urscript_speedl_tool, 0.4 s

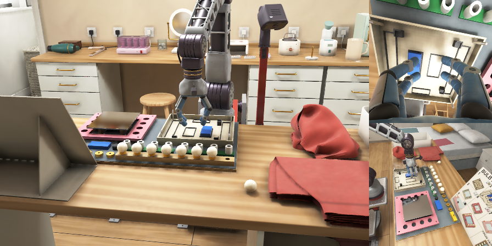R 22 440 1128, 0 100 -2, -100 0 -4, 45, tips 18 -30 147, 18 30 147, -18 30 147, -18 -30 147. Base. Camera 1314, -1 37 93, 100 2 0

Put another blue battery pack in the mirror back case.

speedl(in_tool([0.040, 0.226, -0.024, 0.00, -0.02, -0.98]), a=5)
rq_move(163)
set_thumb([0.000, 0.000, 0.000])
set_index([0.000, 0.000, 0.000])
set_middle([0.000, 0.000, 0.000])
set_ring([0.000, 0.000, 0.000])
set_base([0.000, 0.000, 0.000])
